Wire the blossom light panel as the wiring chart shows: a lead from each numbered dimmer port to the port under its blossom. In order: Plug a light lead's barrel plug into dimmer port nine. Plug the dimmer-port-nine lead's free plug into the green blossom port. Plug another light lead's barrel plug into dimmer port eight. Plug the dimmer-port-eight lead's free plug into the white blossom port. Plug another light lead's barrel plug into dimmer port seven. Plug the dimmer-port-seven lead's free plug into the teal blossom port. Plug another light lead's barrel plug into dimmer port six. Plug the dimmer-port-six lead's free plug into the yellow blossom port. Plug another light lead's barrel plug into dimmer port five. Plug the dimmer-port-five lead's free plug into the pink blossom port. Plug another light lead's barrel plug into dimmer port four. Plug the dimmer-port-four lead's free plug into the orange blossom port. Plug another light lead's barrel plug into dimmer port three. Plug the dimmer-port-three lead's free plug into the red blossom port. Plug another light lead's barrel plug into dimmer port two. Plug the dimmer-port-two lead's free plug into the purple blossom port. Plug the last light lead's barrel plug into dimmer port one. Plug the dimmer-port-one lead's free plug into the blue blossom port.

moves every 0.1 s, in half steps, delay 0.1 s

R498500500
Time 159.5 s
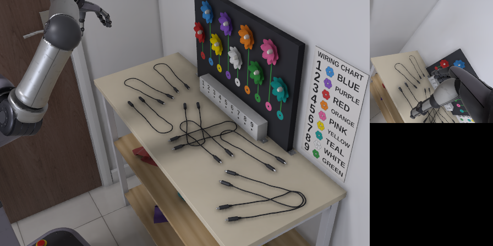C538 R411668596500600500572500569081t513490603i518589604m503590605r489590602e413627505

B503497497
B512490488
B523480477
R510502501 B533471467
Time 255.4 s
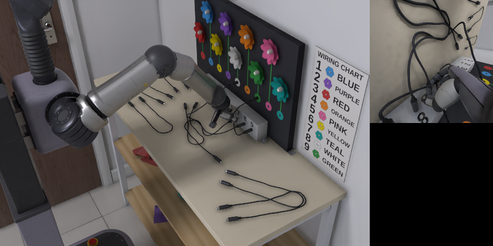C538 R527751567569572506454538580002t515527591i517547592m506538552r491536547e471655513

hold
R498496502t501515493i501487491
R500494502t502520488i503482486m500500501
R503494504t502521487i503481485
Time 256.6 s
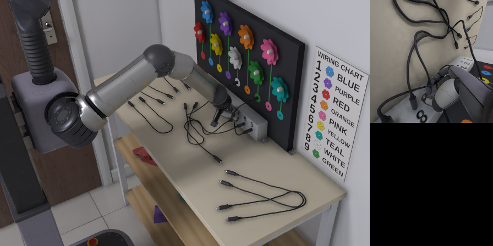C538 R528750567568573506453537580002t516528591i516547592m506538553r491536547e470656515

R517496508
R519494508
R517492506
hold
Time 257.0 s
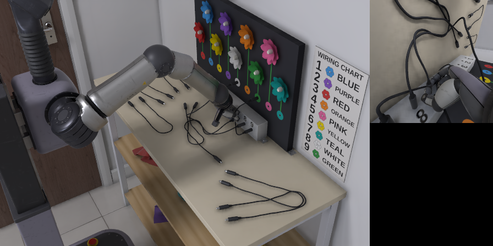C538 R529751568568573506453538580002t516528591i516547592m506538553r491536547e470657516

R517492504
hold
R516494502
hold
R515494504
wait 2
R506494503502502498500
R498496502
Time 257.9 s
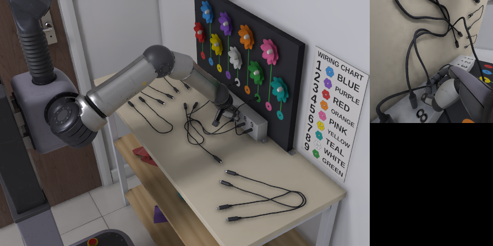C538 R529750568568573506453538580002t516528590i516547592m506538553r491536547e470657516

R494496501
R492496499
hold
hold
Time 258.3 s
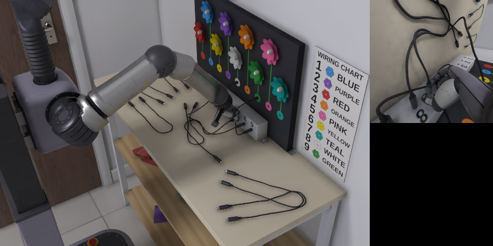C538 R529750568569572506454537580002t516528591i516547593m506538553r491536547e471656515

hold
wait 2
Rt502519489i504482487
Rt500510496i501492493m500499503r500499503
Rt499498500i499505498m500500505r500499504
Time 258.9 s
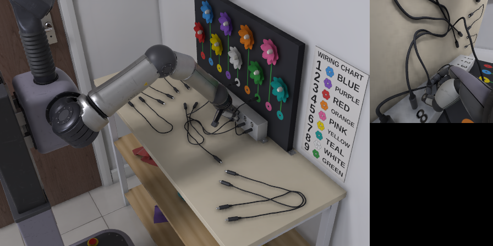C538 R529750568569572506454537580002t515528591i515547593m506538553r491536547e471656515

Rt499494500i499510499m500499505r501497506
Rt499492500i499511499r500498506
Ri499507500m500500504r500500504
Rt500498500i500502500m500500504r500501502
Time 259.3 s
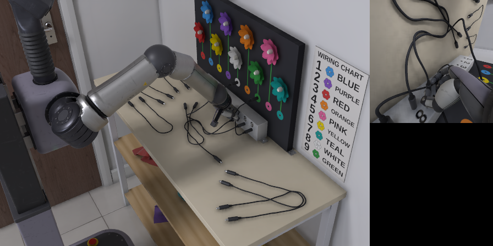C538 R528750568569572506454537581012t514522591i514557591m506537559r492533554e471656515

hold
hold
hold
R496494501
R494490503
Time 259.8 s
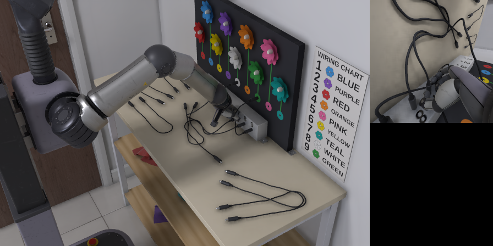C538 R528750568569572506454537581014t514521591i514558591m506537562r492534555e471656515

R488482502e495486495
R478474499e493476491
R462468491e491462475
R445464481e490452459
